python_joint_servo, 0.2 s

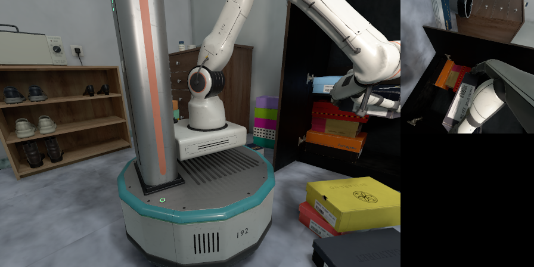R joints 60 24 113 47 89 126, 539 -325 488, 87 -14 -47, 15 99 -1, 136, tips 22 -27 169, 30 158 171, 6 157 175, -17 162 165, -40 146 147. Torso joints 6. Base. Camera -286 -636 614, 42 86 -31, 89 -45 -4
arm.servo_j([1.046, 0.413, 1.972, 0.819, 1.559, 2.203])
arm.gripper.move(0.136)
arm.move_thumb(0.022, -0.027, 0.169)
arm.move_index(0.030, 0.158, 0.171)
arm.move_middle(0.006, 0.157, 0.175)
arm.move_ring(-0.017, 0.162, 0.165)
arm.move_little(-0.040, 0.146, 0.147)
torso.move(0.006)
base.move(0.000, 0.000, 0.000)

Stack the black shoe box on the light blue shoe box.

arm.servo_j([1.047, 0.413, 1.974, 0.822, 1.562, 2.194])
arm.move_thumb(0.016, -0.002, 0.174)
arm.move_index(0.030, 0.132, 0.178)
arm.move_middle(0.005, 0.139, 0.177)
arm.move_ring(-0.017, 0.157, 0.166)
arm.move_little(-0.039, 0.144, 0.147)
base.move(0.004, -0.002, -0.001)
